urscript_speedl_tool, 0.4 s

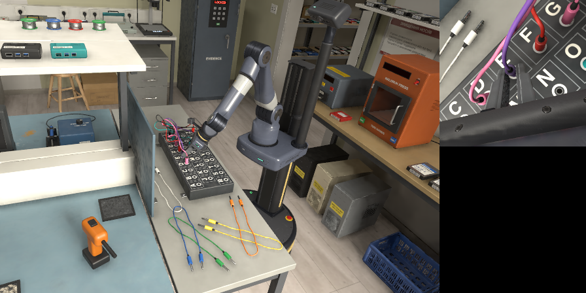R -61 850 1305, -57 82 6, 11 0 99, 12. Base. Camera 924, 6 52 85, 99 -12 0

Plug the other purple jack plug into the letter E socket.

speedl(in_tool([0.000, 0.001, 0.000, -0.01, 0.00, 0.00]), a=5)
rq_move(194)
set_base([0.000, 0.000, 0.000])
